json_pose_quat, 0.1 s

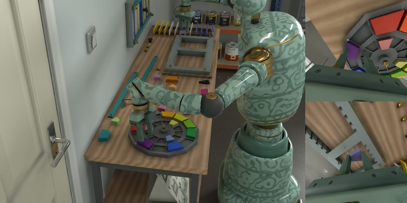R 490 -512 152, 0 -1 -100, 92 -38 0, 32. L 534 449 54, -14 8 -99, -47 -88 0, 47. Base. Camera 275 1638 973, 16 -83 -53, -98 -19 -1
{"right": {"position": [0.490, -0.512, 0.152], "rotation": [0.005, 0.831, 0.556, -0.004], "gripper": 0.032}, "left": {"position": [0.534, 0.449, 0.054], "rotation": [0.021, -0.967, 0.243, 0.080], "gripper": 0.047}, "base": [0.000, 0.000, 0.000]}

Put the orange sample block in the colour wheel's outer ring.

{"right": {"gripper": 0.019}, "left": {"position": [0.531, 0.408, 0.060], "rotation": [0.018, -0.972, 0.220, 0.076]}}
